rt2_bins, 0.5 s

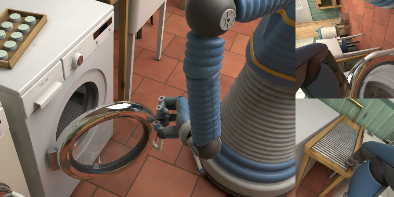R 695 6 897, 0 0 -100, 100 0 0, 154, tips 26 -17 196, 37 167 199, 7 168 200, -22 168 194. L 405 548 644, 89 -3 -45, 3 100 -1, 0, tips 37 -69 129, 32 -76 198, 10 -70 120, -18 -65 107. Camera 121 1367 1583, 25 -67 -70, -91 -41 7

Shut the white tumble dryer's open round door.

0 128 128 128 128 128 128 0 128 128 128 128 128 128 128 128 128 128 128 128 135 100 88 164 100 71 255 128 128 128 128 128 128 128 128 128 128 128 128
